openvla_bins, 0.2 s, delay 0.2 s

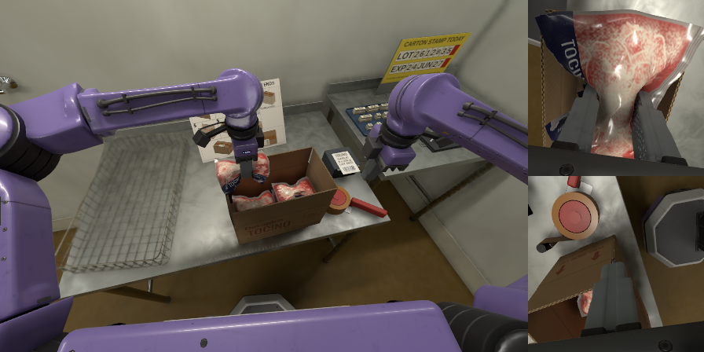R 263 -4 504, 0 59 81, 7 81 -59, 0. L -51 -23 529, -4 59 80, -24 -79 57, 34. Base. Head -4 54. Camera 733, 0 -59 -81

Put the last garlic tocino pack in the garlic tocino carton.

128 128 128 128 128 128 0 124 155 163 126 121 133 73 128 128 128 128 128
